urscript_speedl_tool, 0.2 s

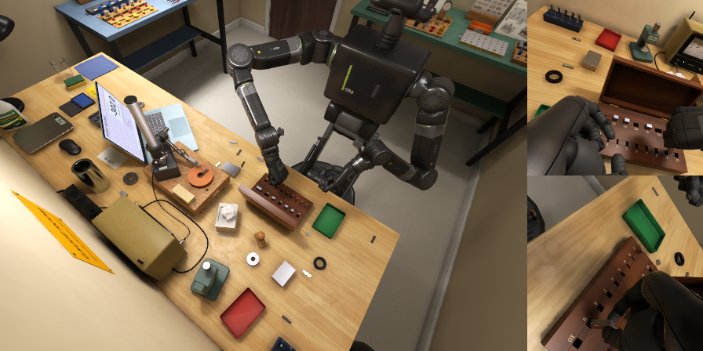R 76 879 537, -30 96 -2, 81 24 -53, 0, tips 16 38 124, 16 58 125, 7 45 66, -10 42 59, -21 40 54. L 247 788 495, -70 62 36, 27 -24 93, 10, tips 18 -29 107, 17 -65 108, 6 -43 74, -10 -41 66, -21 -40 59. Base. Camera 1712, 4 84 54, 100 -4 0

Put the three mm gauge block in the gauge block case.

speedl(in_tool([0.005, -0.002, 0.007, 0.00, 0.00, 0.00]), a=5) # right
rq_move(255) # right
set_thumb([0.000, 0.000, 0.000]) # right
set_index([0.000, 0.000, 0.000]) # right
set_middle([0.000, 0.000, 0.000]) # right
set_ring([0.000, 0.000, 0.000]) # right
set_little([0.000, 0.000, 0.000]) # right
speedl(in_tool([-0.069, -0.036, -0.056, 0.18, -0.69, 0.00]), a=5) # left
rq_move(229) # left
set_thumb([0.000, 0.000, 0.000]) # left
set_index([0.000, 0.000, 0.000]) # left
set_middle([0.000, 0.000, 0.000]) # left
set_ring([0.000, 0.000, 0.000]) # left
set_little([0.000, 0.000, 0.000]) # left
set_base([0.000, 0.000, 0.00])
